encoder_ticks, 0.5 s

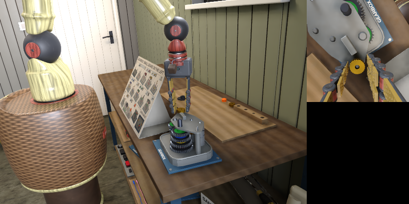R joints 10 9 38 99 0 34 -82, 520 -85 147, -1 0 -100, -95 31 1, 36. Torso joints 252. Base. Camera 428 -911 494, -1 93 -36, 99 -3 -10
2162,2155,2477,3172,2051,2437,1112,36,252,0,0,2048

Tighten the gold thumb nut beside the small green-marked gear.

2163,2155,2478,3172,2054,2435,774,24,252,0,0,2048
